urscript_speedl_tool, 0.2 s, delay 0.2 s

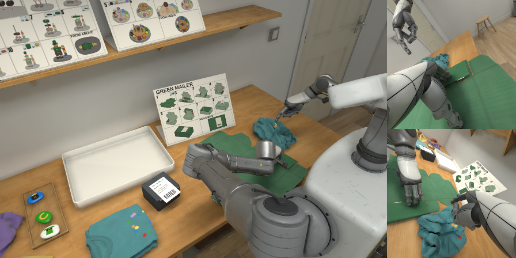R 467 808 1083, -4 100 -2, -99 -4 11, 0, tips 27 85 102, 31 119 131, 5 43 70, -11 41 63. L 363 939 897, 5 99 10, -56 11 -82, 104, tips 9 9 133, 25 -112 135, 6 -113 136, -11 -113 131. Base. Camera 1780, -1 62 78, 100 2 0

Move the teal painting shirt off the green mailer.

speedl(in_tool([-0.017, 0.048, -0.002, 0.01, -0.01, 0.20]), a=5) # right
rq_move(255) # right
set_thumb([0.000, 0.000, 0.000]) # right
set_index([0.000, 0.000, 0.000]) # right
set_middle([0.000, 0.000, 0.000]) # right
set_ring([0.000, 0.000, 0.000]) # right
speedl(in_tool([0.000, 0.000, 0.000, 0.00, 0.00, 0.00]), a=5) # left
rq_move(5) # left
set_thumb([0.000, 0.000, 0.000]) # left
set_index([0.000, 0.000, 0.000]) # left
set_middle([0.000, 0.000, 0.000]) # left
set_ring([0.000, 0.000, 0.000]) # left
set_base([0.000, 0.000, 0.00])
